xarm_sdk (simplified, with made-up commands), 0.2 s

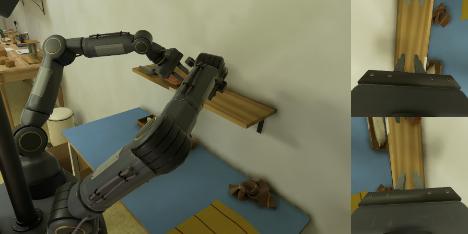R 617 -167 431, 69 39 -61, 67 0 74, 20. L 618 -18 431, 68 -39 -62, -67 0 -74, 23. Base. Camera -76 -709 784, 60 64 -48, 75 -66 6
right.set_servo_cartesian([617.0, -166.7, 431.0, 129.5, -15.4, 107.6])
right.set_gripper_position(156)
left.set_servo_cartesian([617.5, -18.4, 431.1, -129.9, -15.2, -107.2])
left.set_gripper_position(179)
base.move(0.0, 0.0, 0.0)

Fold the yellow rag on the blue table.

right.set_servo_cartesian([617.0, -164.7, 431.3, 129.5, -15.4, 107.6])
left.set_servo_cartesian([617.7, -16.4, 431.1, -129.8, -15.4, -107.2])
base.move(0.0, -33.7, 0.0)
